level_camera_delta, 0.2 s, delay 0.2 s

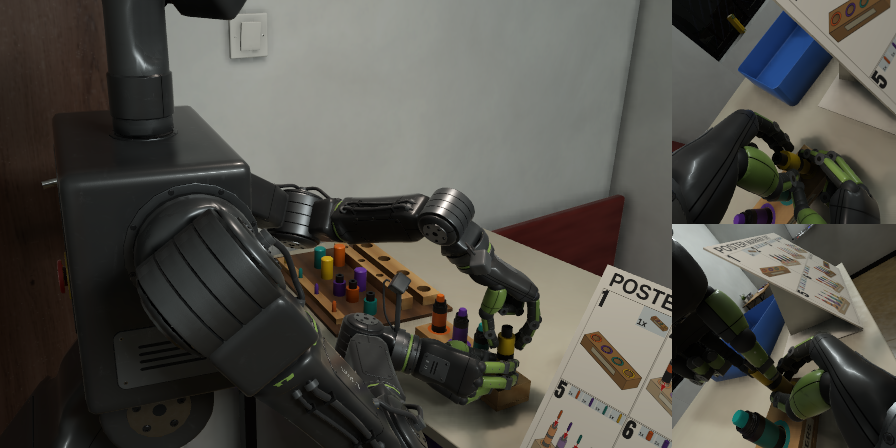R 263 583 939, 84 28 46, 48 0 -88, 17, tips 14 30 124, 24 62 126, 7 62 126, -10 43 56, -22 42 51. L 267 541 941, 0 100 0, -99 0 -14, 22, tips 15 -27 124, 23 -63 125, 7 -64 125, -10 -40 66, -21 -39 59. Base. Camera 1405, 1 36 93, 100 -2 0

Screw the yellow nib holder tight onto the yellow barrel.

R500500500500500500485t504531487i498483494m499486494r500500500l501499501 L500502500500588501481t501486496i500506498m500508497r500500495l500500497 B500500500
